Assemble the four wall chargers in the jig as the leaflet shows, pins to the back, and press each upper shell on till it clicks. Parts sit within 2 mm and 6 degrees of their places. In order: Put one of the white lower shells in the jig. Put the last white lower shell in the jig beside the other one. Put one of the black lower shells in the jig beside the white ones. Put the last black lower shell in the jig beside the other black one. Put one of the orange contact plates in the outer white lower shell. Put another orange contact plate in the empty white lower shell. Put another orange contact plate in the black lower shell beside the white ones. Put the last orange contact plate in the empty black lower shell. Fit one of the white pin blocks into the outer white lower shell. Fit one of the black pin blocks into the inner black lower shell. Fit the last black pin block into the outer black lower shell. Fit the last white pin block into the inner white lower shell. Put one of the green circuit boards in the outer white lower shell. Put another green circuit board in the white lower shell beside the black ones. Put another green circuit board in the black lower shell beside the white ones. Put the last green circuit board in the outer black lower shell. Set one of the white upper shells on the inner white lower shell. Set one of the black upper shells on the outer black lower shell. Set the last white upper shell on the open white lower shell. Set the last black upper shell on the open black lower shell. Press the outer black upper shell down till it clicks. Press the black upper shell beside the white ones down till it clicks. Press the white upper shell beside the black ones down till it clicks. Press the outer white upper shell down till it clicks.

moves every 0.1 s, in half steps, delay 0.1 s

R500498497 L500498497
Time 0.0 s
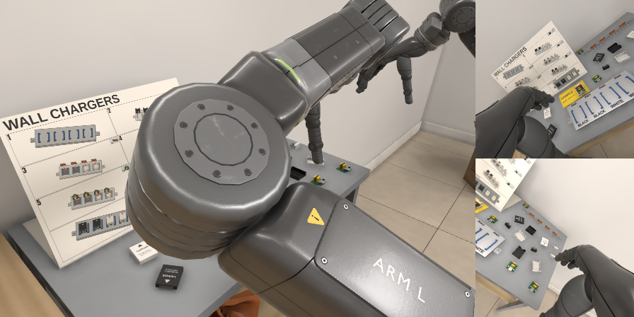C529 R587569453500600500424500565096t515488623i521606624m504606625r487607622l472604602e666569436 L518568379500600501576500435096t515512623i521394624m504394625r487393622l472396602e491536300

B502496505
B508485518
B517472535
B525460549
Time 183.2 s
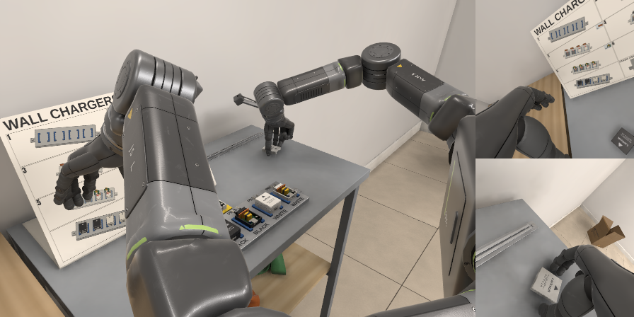C529 R530631502500600500548500588053t515512625i524581626m506579625r490540566l478539560e593559480 L453583355500600500591500458096t515512623i521394624m504394625r487393622l472396602e498557272

Rt500504500i500495500m500495500
Rt500504500i500494500m500495500
Rt500504500i500494500m500495500
Rt500504500i500494500m500495500
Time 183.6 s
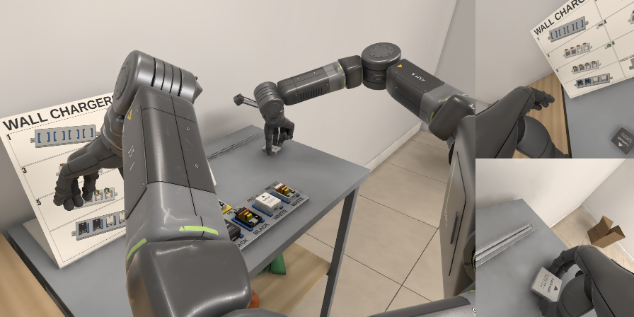C529 R530631502500600500548500588041t515517625i524574626m506572625r490540566l478539560e593559480 L453583355500600500591500458096t515512623i521394624m504394625r487393622l472396602e498557272

Rt500505500i500494500m500495500
Rt500501500i500498500m500499500
Rt500508499i499496499m500497499r500500499l501500499
Rt501515497i499493498m500495498r500500497l501500497
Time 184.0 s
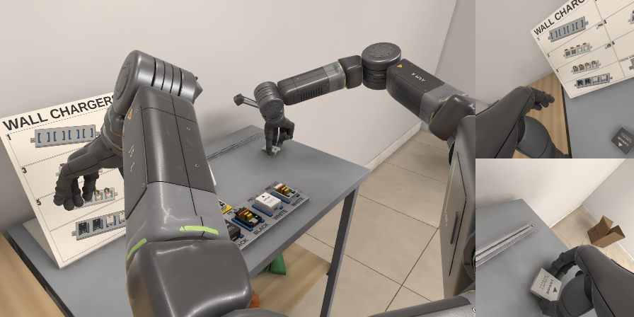C529 R530631502500600500548500588037t515517625i524570626m507570626r490540566l478539560e593559480 L453583355500600500591500458096t515512623i521394624m504394625r487393622l472396602e498557272

Rt501520496i499491498m499492497
Rr500500497l501500497
R502492499t502519496i499490498m499491497r500500497l501500498
R502478499l500500498
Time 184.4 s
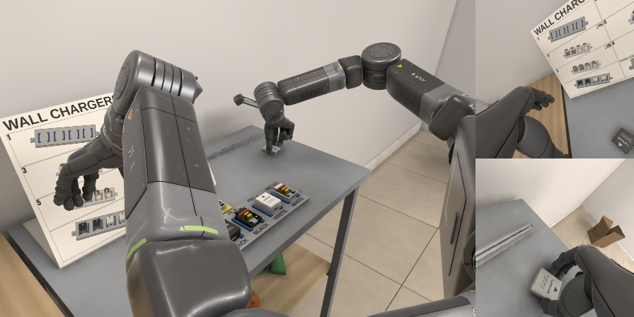C529 R530631502500600500548500588035t515520625i524570626m506569625r490540563l479539556e593559480 L453583355500600500591500458096t515512623i521394624m504394625r487393622l472396602e498557272

R501460494501494502500m500491497r500500497l500500498
R501442484500472503500
R502436472498448504500r500501497l500501498
R501444453495430503500e564478511
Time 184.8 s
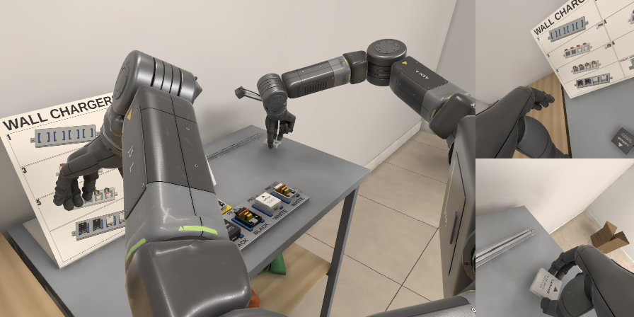C529 R529623500499600500538501592035t515520625i524570626m506569625r490540560l479539554e596557480 L453583355500600500591500458096t515512623i521394624m504394625r487393622l472396602e498557272

R500460438497422502500e567488511
R499478432495418503500r500501498l500501498e564500511
R499490432495414503500e564510511
R500496434494414502500e560514509
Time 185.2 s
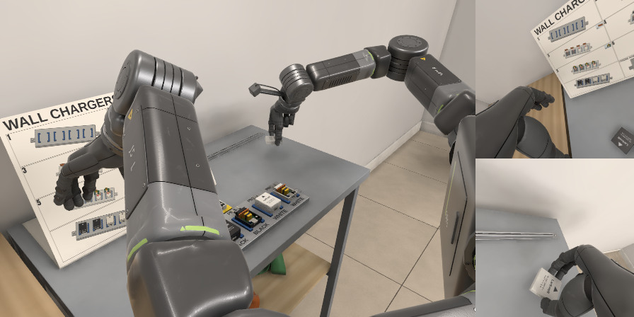C529 R529617488498600496486504599035t515520625i524570626m506569625r490541557l478541552e609554483 L453583355500600500591500458096t515512623i521394624m504394625r487393622l472396602e498557272

R499498437494414502500r499501499l500501499e556516507
R499498437493414500500
R498498438493412500500
R499496440494412499500
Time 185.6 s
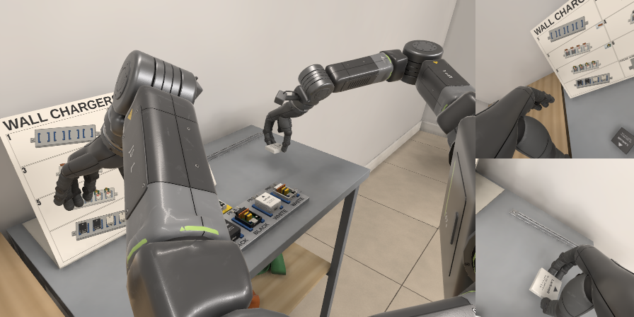C529 R529617476502600492434507575035t515520625i524570626m506569625r490542556l478542551e620557484 L453583355500600500591500458096t515512623i521394624m504394625r487393622l472396602e498557272

R499498440493412497500
R499498440493412497500e507504500
R496498436493412497500
R496498436495412496500
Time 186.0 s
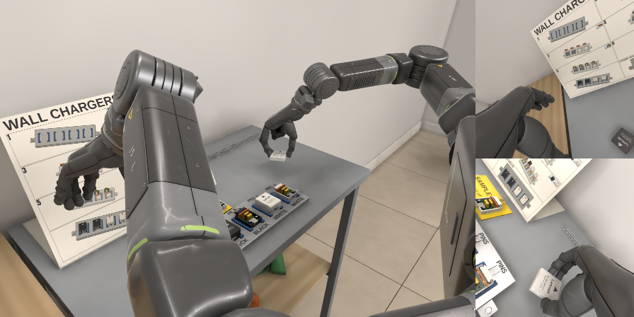C529 R529617464509599492404510525035t515520624i524570626m506569625r490542556l478542551e624560485 L453583355500600500591500458096t515512623i521394624m504394625r487393622l472396602e498557272

R497498433497414495500
R497500431498414494500
R497500426498416494500e444494498
R496500422498418494500e435492495
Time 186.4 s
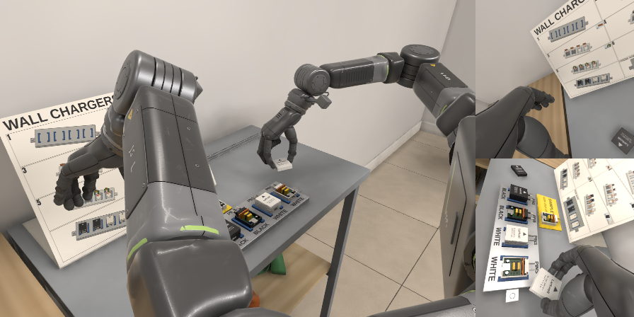C529 R528617451516599497406514467035t515520625i524570626m506569625r490542556l478542551e618560485 L453583355500600500591500458096t515512623i521394624m504394625r487393622l472396602e498557272

R497504423498426494500e433492491
R500512434499442496500e440498491
R501514450499460498500
R501508474500480500500
